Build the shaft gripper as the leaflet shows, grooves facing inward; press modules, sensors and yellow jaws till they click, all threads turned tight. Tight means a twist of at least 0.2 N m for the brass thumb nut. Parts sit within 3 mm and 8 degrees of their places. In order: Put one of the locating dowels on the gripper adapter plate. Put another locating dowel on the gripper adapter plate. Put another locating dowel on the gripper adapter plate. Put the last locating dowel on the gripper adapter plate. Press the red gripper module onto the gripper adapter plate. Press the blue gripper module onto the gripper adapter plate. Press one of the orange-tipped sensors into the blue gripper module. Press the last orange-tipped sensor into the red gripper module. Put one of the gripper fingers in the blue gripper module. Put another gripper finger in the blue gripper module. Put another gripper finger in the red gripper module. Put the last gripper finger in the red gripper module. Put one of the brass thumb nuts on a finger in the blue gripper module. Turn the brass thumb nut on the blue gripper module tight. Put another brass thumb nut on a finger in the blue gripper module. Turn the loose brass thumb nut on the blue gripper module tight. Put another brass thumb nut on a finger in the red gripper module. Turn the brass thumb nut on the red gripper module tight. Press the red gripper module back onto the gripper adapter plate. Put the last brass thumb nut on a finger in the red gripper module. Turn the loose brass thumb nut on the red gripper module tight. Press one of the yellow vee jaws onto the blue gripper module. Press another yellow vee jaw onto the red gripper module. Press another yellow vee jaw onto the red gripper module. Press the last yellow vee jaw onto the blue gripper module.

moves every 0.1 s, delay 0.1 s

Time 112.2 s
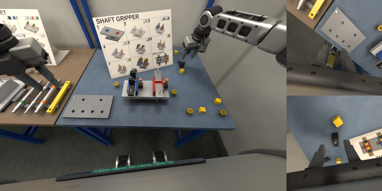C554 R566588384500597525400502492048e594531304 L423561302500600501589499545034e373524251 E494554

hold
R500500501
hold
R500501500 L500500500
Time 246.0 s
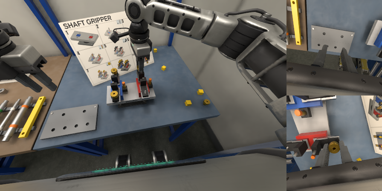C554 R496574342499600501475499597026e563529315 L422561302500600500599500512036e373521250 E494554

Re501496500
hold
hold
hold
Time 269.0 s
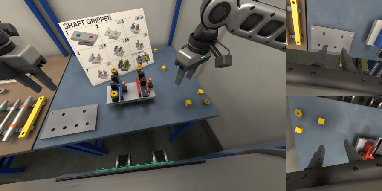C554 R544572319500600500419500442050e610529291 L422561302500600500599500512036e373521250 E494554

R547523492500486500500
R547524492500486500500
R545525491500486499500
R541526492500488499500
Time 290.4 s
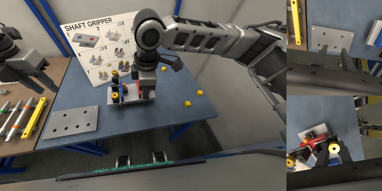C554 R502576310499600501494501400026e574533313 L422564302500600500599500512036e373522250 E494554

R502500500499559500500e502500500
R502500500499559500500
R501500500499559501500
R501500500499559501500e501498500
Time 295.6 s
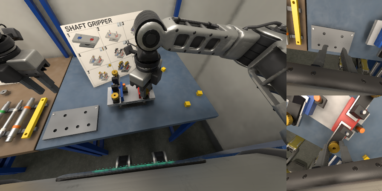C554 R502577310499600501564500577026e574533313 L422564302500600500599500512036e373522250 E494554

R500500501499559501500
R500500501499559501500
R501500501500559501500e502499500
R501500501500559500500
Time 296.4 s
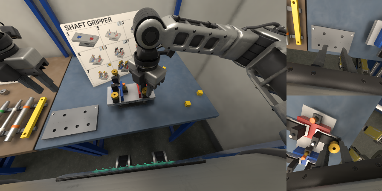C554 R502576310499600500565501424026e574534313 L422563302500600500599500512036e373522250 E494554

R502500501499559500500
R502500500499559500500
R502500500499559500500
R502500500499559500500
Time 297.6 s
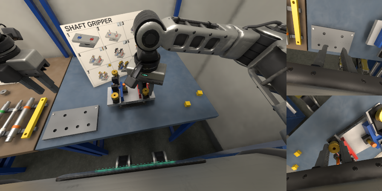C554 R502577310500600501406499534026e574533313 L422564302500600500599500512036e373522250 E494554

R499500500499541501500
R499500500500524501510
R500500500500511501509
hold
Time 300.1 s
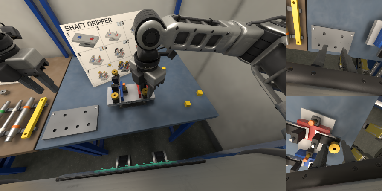C554 R502577310499600500575501434035e574531313 L422564302500600500599500512036e373522250 E494554

R500500501501441500500
R500500500501441499500
R500500500501441499500
R500500500500444500500
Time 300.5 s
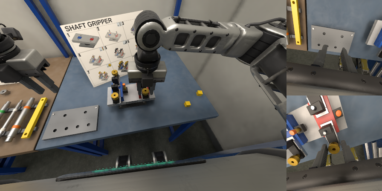C554 R502577310499600501599501515035e574531313 L422564302500600500599500512036e373522250 E494554

R500500500500458500500
R500500500500475500465
R500500500500489500500
hold
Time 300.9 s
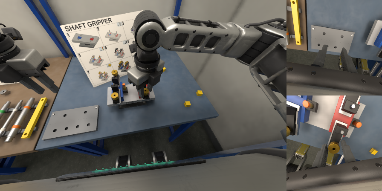C554 R502577310499600500570501572026e574532313 L422564302500600500599500512036e373522250 E494554

hold
hold
hold
R501500500500523500500
R501500500500545500500e500496500
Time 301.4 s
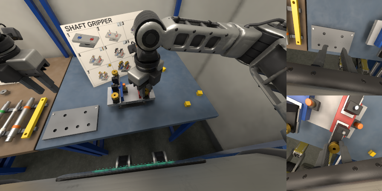C554 R502577310499600500577501563026e574532313 L422564302500600500599500512036e373522250 E494554

R501500500500554500500
R501500500499555500500
R501500500499555501500
R501500500499555501500
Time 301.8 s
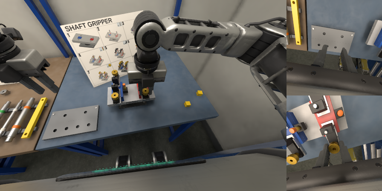C554 R502577310499600501599501489026e574531313 L422564302500600500599500512036e373522250 E494554

R501500500499555501500
R501500500499555500500
R501500500500555500500
R501500500500555500500e501498500
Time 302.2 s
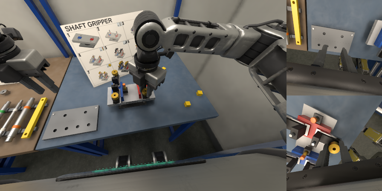C554 R502577310499600501568501427026e574532313 L422564302500600500599500512036e373522250 E494554

R501500500499555501500
R501500500499555501500
R501500500499555500500
R501500500499555500500
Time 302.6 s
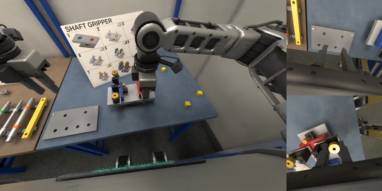C554 R502578310499600501494501400026e574532313 L422564302500600500599500512036e373522250 E494554

R501500500499555500500
R501500500499555501500e502498500
R501500500499556501500
R501500500499556501500
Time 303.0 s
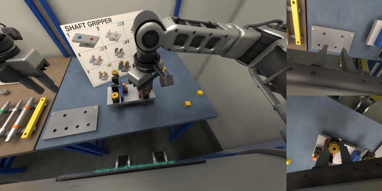C554 R502576310499600501418500443026e574531313 L422563302500600500599500512036e373522250 E494554

R501500500499555501500
R501500500499553501500
R501500500499546501500
R501500500499538501500
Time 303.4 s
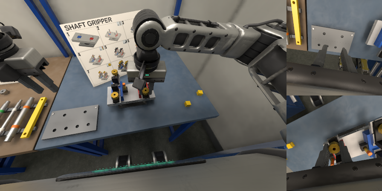C554 R502577310500600501400500508026e574532313 L422563302500600500599500512036e373522250 E494554

R501500500499530501500
R501500500499524501500
R501500500500520501500
R501500500500516500500
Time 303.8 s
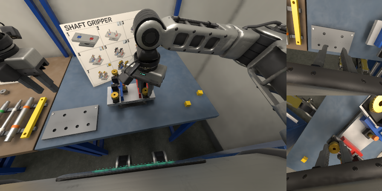C554 R502577310499600500411499546026e574533313 L422563302500600500599500512036e373522250 E494554

R501500500500510500500
hold
hold
R501500500500502500510
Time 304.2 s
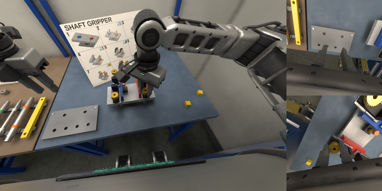C554 R502577310499600501416499555026e574533313 L422563302500600500599500512036e373522250 E494554

hold
R500500500
hold
hold
hold
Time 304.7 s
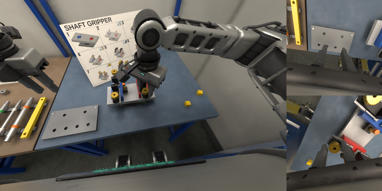C554 R502577310499600501417499556036e574533313 L422563302500600500599500512036e373522250 E494554

R500488500
R501476500500498500500
R507472501500491500500e508474499
R516475501500482500500e516473496 Le500496499
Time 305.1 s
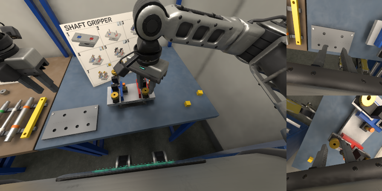C554 R503569310499600501414499551036e575528313 L422564302500600500599500512036e373522250 E494554

R526487501500470500500e525489492
R534500502500459500500e533504488 Le500502500
R538509503500454499500
R539515502500454499510
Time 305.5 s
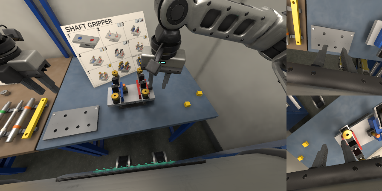C554 R515567310499600501400499508036e584526309 L422564302500600500599500512036e373521250 E494554

R538518502500453499500
R539521503500453499500
R539523503500453499500
R538524503500453500500
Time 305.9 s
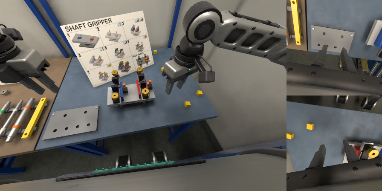C554 R534577312500600500424500436046e604532297 L422564302500600500599500512036e373522250 E494554

R538525502500453500500
R538526502500454500500e529502467
R535528502501457499500e522501471
R530527502501463499500e517503475
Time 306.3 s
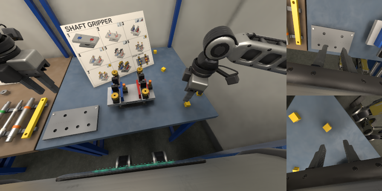C554 R549588313500600500480500402046e616534283 L422564302500600500599500512036e373522250 E494554

R521525502500473500500e510504483
R513521501500484500500e507502489
R506512500500493500500
hold
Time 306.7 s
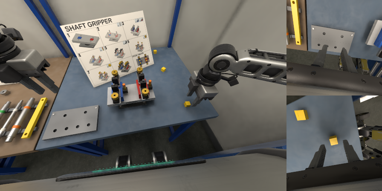C554 R556596313500600500507500400046e619535278 L422564302500600500599500512036e373522250 E494554

hold
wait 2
R499511501e498509502 Le500504500
R498522502500501499500
R499524502
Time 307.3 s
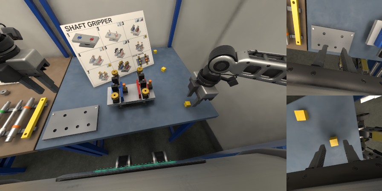C554 R556597313500600500508500400046e619536278 L422563302500600500599500512036e373521250 E494554

R500518501
R500510500
hold
R500500500
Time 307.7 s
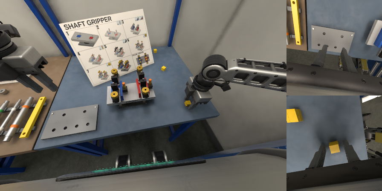C554 R556604314501600500507500400046e618538279 L422562302500600500599500512036e373521250 E494554

R500500500501500500460
R500500500500500500460
R500500500500500500462
R500500500
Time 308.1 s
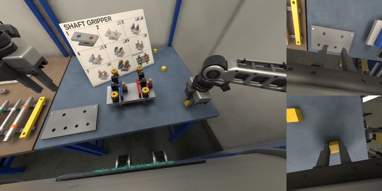C554 R556604314501600500507500400021e618538279 L422562302500600500599500512036e373521250 E494554

hold
hold
hold
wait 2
R498486500500501500500
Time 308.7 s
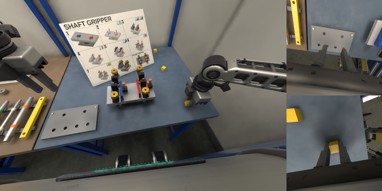C554 R556604314501600500507500400022e618538279 L422562302500600500599500512036e373521250 E494554

R495471500500503500500
R487461501500507500500
R477458501500511500500
R468459501499516500500
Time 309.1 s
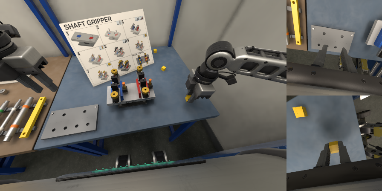C554 R552592314500600501499501400022e617536281 L422562302500600500599500512036e373521250 E494554

R461462501499519500500e473489535
R455467501500522500500
R452471501500524500500
R450475501500525501500
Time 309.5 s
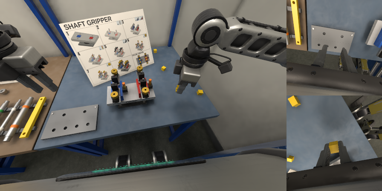C554 R532574314501600500466500406022e601531299 L422562302500600500599500512036e373521250 E494554

R450477502500525501500
R449479501500526500500e451483526 Le500500500
R448481501500526500500e450474521
R447482501500526500500e450474516
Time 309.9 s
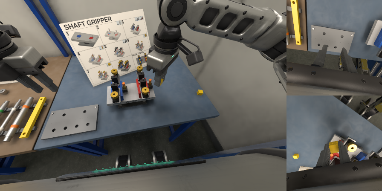C554 R510565315501600500433500426022e580523311 L422562302500600500599500512036e373521250 E494554

R447483502500527501500e451479511
R446486502500527501500
R446490501500527501500
R449496501501526501500
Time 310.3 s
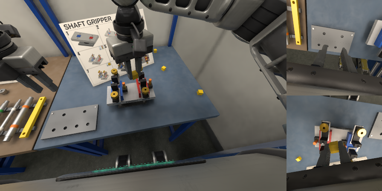C554 R489559315501600499412500453022e563517314 L422562302500600500599500512036e373521250 E494554

R454504501501523500500
R468512501500516500500
R482517501500509501500
R494513502
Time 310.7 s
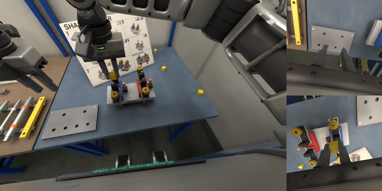C554 R472563316501600499402501482022e543517314 L422562302500600500599500512036e373521250 E494554

R499505501500501501500
R500501500
hold
hold
R500501500
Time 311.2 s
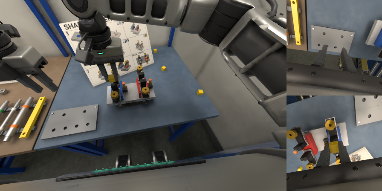C554 R471564316500600499402500483022e543518314 L422562302500600500599500512036e373521250 E494554

R500502499500501499500
R500503499
R500504500
R500505500
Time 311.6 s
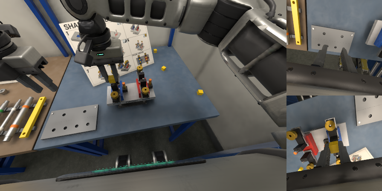C554 R471565316501600499401501484022e543518314 L422562302500600500599500512036e373521250 E494554

R500506500
R500506500
R500505500
R501505500
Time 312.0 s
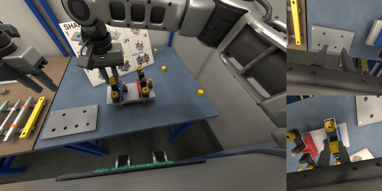C554 R471568316501600499401501484022e543519314 L422562302500600500599500512036e373521250 E494554

R501505500
R500505500
R500507500
R500509500
R500511500
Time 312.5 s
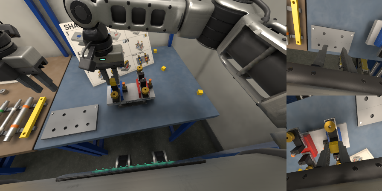C554 R471569316500600499401500484022e543520314 L422562302500600500599500512036e373521251 E494554

R500513500
R500515500
R500501501
hold
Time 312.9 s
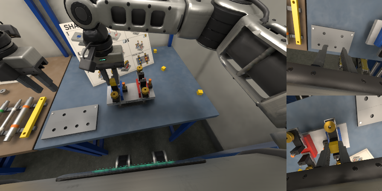C554 R471569316500600500401500484022e543521315 L422562302500600500599500512036e372521251 E494554

hold
hold
hold
hold
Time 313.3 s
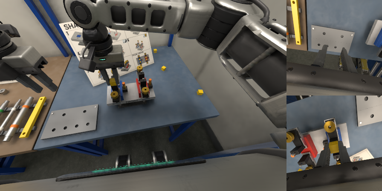C554 R471569316500600499401500484022e543520314 L422562302500600500599500512036e373521250 E494554

R500499500
R500498500
hold
hold
R500500500500500500500
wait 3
R500499500500500500511
R500498500
hold
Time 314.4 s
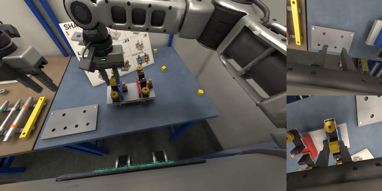C554 R471569316500600499401500484033e543520314 L422562302500600500599500512036e373521250 E494554

hold
R500500500
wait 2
R500491500
R502481500
R511476501
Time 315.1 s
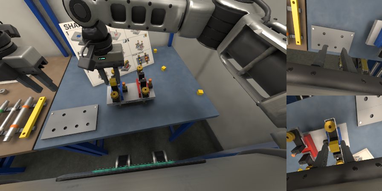C554 R471567316500600499401500484033e543519314 L422562302500600500599500512036e373521250 E494554

R523478503500501500500
R537487506500503500500
R547498507500504500513
R552507507500504500500
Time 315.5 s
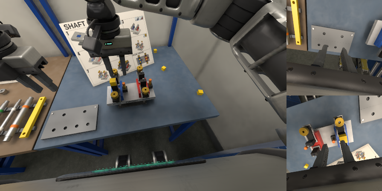C554 R481558317500600500401500485033e552516314 L422562302500600500599500512036e373521250 E494554

R552511507500504499500e551507495
R552513507500504499500e550507491
R551514507500504500500e550508487
R551516507499504500500
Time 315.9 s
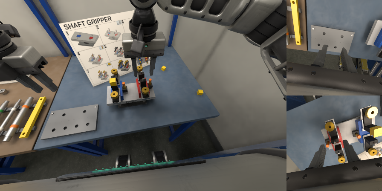C554 R506563320500600500400500492046e579520311 L422562302500600500599500512036e373521250 E494554

R551517507499504499500
R551517507500504499500
R550518507500504500500
R550518506500503500500
